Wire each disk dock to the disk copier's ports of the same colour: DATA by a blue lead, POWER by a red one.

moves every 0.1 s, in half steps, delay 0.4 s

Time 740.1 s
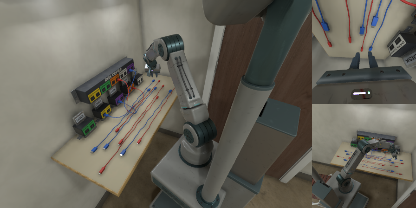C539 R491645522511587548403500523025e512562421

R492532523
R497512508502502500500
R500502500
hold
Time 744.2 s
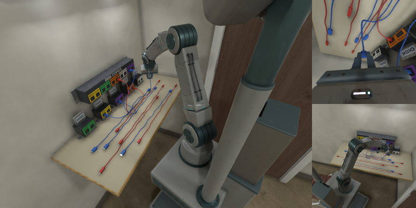C539 R480633489491586550402500482016e525540390

R451482400500472500500
R449484399500470500500
R448486401500470500500
R446486401498472500500
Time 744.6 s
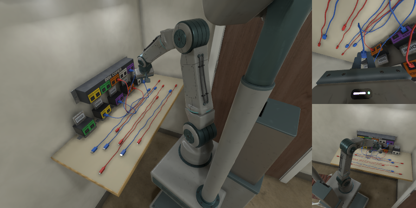C539 R471628466480586546408500461016e530535377

R442486402498472500500
R440488404500472500500
R435490409500470500500
R428490414498470500500
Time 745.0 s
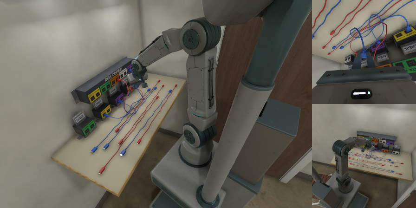C539 R460625444471586541419500442016e534533366

R418492424498472502500
R409496439500472502500
R401500464500470500500
R397504488500472500500e440516563
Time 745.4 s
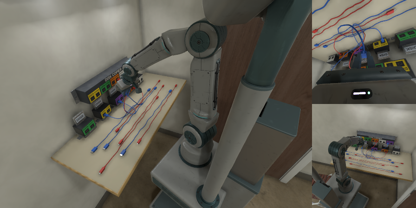C539 R446622423463586534433501426016e535533363

R412504505500480502500
R438502515500488502500
R466500510
R487500506
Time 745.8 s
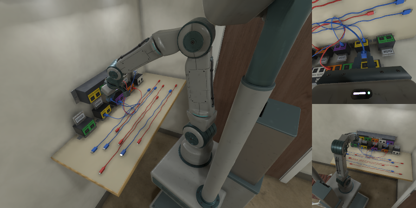C539 R426621412457587525451501413016e524535372

R498498502
hold
hold
hold
